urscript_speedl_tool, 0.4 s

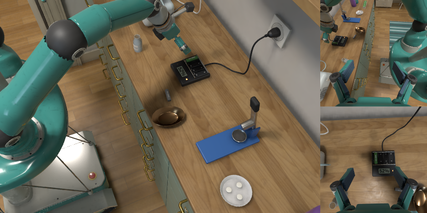R 77 773 762, 48 85 21, 40 0 -92, 96. L -317 615 809, 41 65 -64, -87 6 -49, 96. Camera 903, 0 84 53, 100 0 0

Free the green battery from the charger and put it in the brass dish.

speedl(in_tool([0.027, 0.017, 0.116, -0.02, 0.00, 0.01]), a=5) # right
rq_move(120) # right
speedl(in_tool([0.000, 0.000, 0.000, 0.00, 0.00, 0.00]), a=5) # left
rq_move(0) # left
